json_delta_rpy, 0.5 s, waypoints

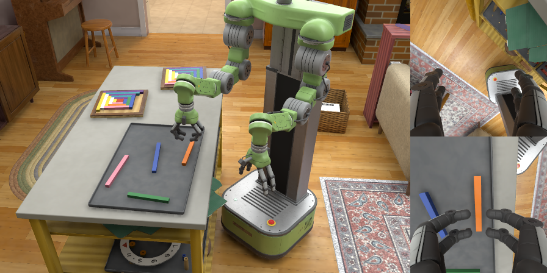R 519 -80 886, 0 0 -100, -56 83 0, 24, tips 18 -20 131, 18 20 131, -18 20 130, -18 -20 130. L 473 257 833, 0 0 -100, -19 -98 0, 126, tips 18 74 147, 18 -74 147, -18 -74 147, -18 74 147. Base. Camera 1422 966 1848, -57 -59 -57, -71 70 -2

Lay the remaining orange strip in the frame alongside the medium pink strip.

{"right": {"position": {"x": 0.1, "y": -1.4, "z": -75.2}, "rotation": {"roll": 0.1, "pitch": 0.0, "yaw": 0.0}, "grip": 0.18, "index": {"index_x": 0.0, "index_y": -0.3, "index_z": 0.1}, "middle": {"middle_x": 0.0, "middle_y": -0.1, "middle_z": -0.1}, "ring": {"ring_x": 0.0, "ring_y": -0.1, "ring_z": -0.1}}, "left": {"position": {"x": 0.1, "y": -0.1, "z": 0.0}}, "base": {"forward": 0.0, "left": -0.1, "turn_left": 0.0}}
